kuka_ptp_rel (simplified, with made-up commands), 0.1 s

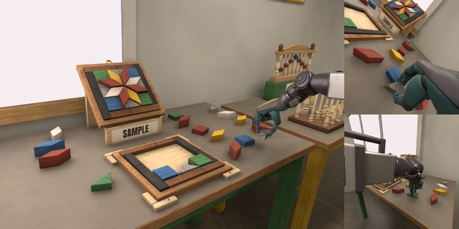R joints 4 80 56 25 -50 -43, 666 32 907, 0 0 -100, 88 48 0, 26, tips 15 26 121, 24 67 123, 6 66 123, -8 29 65, -17 31 57. Torso joints 703. Base. Camera -7 728 1281, 85 -39 -34, -40 -91 5

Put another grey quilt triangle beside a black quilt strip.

PTP_REL {A1 -1.36, A2 0.37, A3 3.9, A4 1.20, A5 -1.16, A6 -2.48}
GRIP(11.0)
